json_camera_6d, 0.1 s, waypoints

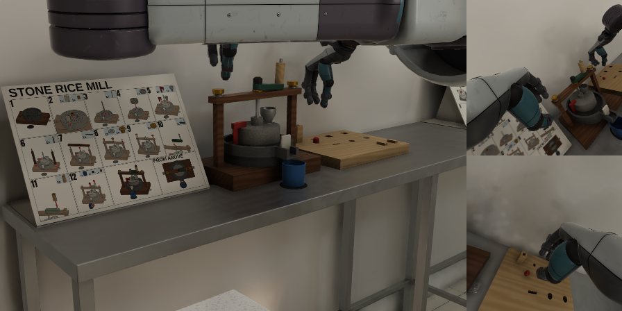R 253 -166 1704, -2 96 28, -47 -26 85, 31, tips 22 32 154, 34 83 155, 9 84 154. L -24 -200 1255, -3 78 63, 24 62 -75, 40, tips 22 -28 153, 34 -89 155, 9 -88 154. Base. Camera 419, 0 -97 -25
{"right": {"position": [0.253, -0.166, 1.704], "rotation": [-0.885, 0.119, -0.451, -0.466, -0.258, 0.846], "gripper": 0.031, "thumb": [0.022, 0.032, 0.154], "index": [0.034, 0.083, 0.155], "middle": [0.009, 0.084, 0.154]}, "left": {"position": [-0.024, -0.200, 1.255], "rotation": [0.970, -0.133, 0.204, 0.242, 0.617, -0.749], "gripper": 0.040, "thumb": [0.022, -0.028, 0.153], "index": [0.034, -0.089, 0.155], "middle": [0.009, -0.088, 0.154]}, "base": [0.000, 0.000, 0.000]}

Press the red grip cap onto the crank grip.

{"right": {"position": [0.253, -0.114, 1.718], "rotation": [-0.888, 0.119, -0.443, -0.459, -0.264, 0.848], "gripper": 0.031, "thumb": [0.022, 0.032, 0.154], "index": [0.033, 0.084, 0.155], "middle": [0.009, 0.084, 0.155]}, "left": {"position": [-0.023, -0.200, 1.256], "rotation": [0.969, -0.133, 0.209, 0.246, 0.615, -0.749], "gripper": 0.040, "thumb": [0.021, -0.027, 0.153], "index": [0.034, -0.089, 0.155], "middle": [0.009, -0.088, 0.154]}, "base": [0.000, 0.001, -0.001]}
